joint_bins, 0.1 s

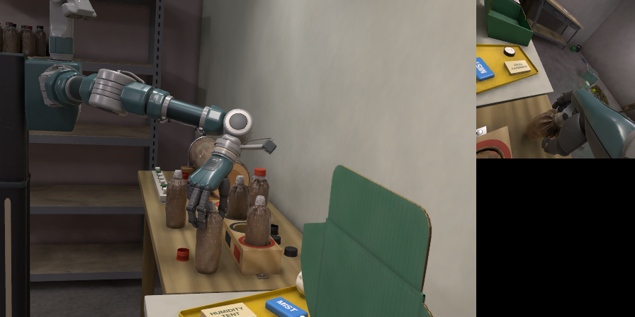R joints 103 67 -121 47 -106 97 -62, 427 -695 122, 0 0 -100, -76 -65 0, 60, tips 15 9 124, 24 83 125, 6 84 125, -10 40 66, -21 39 59. Torso joints 734. Base. Camera 201 -1799 489, 24 95 -20, 97 -23 7

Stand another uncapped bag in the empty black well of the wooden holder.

127 128 128 127 129 127 128 138 128 130 128 128 126 128 128 126 128 128 128 128 128 128 128 128 128 128 128
